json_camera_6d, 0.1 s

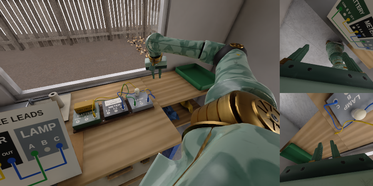R 101 -102 657, 17 59 79, -98 6 16, 26. L -505 195 61, 5 78 62, 62 -52 59, 110. Base. Head -52 41. Camera 521, 0 -76 -65
{"right": {"position": [0.101, -0.102, 0.657], "rotation": [-0.046, 0.802, -0.595, -0.985, 0.064, 0.162], "gripper": 0.026}, "left": {"position": [-0.505, 0.195, 0.061], "rotation": [-0.785, -0.354, 0.508, 0.617, -0.515, 0.595], "gripper": 0.110}, "base": [0.000, 0.000, 0.000], "head": [-0.903, 0.713]}

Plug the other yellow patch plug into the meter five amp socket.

{"right": {"position": [0.103, -0.103, 0.668], "rotation": [-0.193, 0.769, -0.610, -0.968, -0.048, 0.246], "gripper": 0.026}, "left": {"position": [-0.505, 0.196, 0.061], "rotation": [-0.785, -0.354, 0.508, 0.617, -0.515, 0.595], "gripper": 0.110}, "base": [0.000, 0.000, 0.000], "head": [-0.903, 0.713]}
